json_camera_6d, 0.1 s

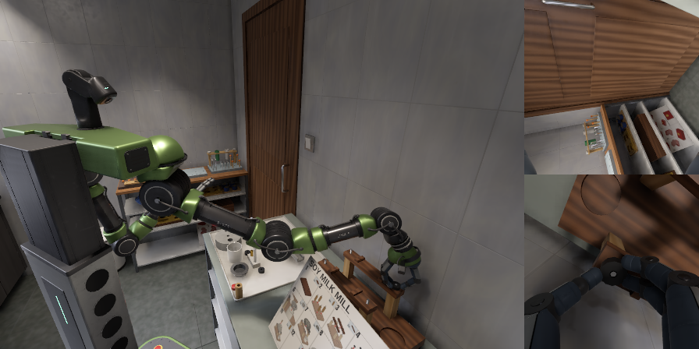R 447 363 811, 1 93 36, -89 -16 43, 19, tips 0 -18 143, 12 19 145, -12 17 145. L -298 127 1394, 67 6 74, -25 96 15, 126, tips 0 103 127, 12 -102 129, -12 -102 129. Base. Camera 805, -1 -93 -36
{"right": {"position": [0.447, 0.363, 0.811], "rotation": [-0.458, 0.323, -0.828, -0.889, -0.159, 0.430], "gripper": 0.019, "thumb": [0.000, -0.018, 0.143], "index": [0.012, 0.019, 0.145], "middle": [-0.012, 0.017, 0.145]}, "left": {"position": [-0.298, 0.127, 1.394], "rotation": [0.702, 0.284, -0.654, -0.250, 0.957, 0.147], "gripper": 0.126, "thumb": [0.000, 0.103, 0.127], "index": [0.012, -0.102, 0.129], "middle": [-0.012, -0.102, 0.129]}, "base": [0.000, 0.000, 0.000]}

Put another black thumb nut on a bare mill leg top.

{"right": {"position": [0.447, 0.363, 0.811], "rotation": [-0.841, 0.201, -0.502, -0.541, -0.300, 0.786], "gripper": 0.005, "thumb": [0.000, 0.002, 0.134], "index": [0.012, 0.001, 0.139], "middle": [-0.012, 0.001, 0.139]}, "left": {"position": [-0.298, 0.127, 1.394], "rotation": [0.702, 0.283, -0.654, -0.249, 0.957, 0.147], "gripper": 0.126, "thumb": [0.000, 0.103, 0.127], "index": [0.012, -0.102, 0.129], "middle": [-0.012, -0.102, 0.129]}, "base": [0.000, 0.000, 0.000]}
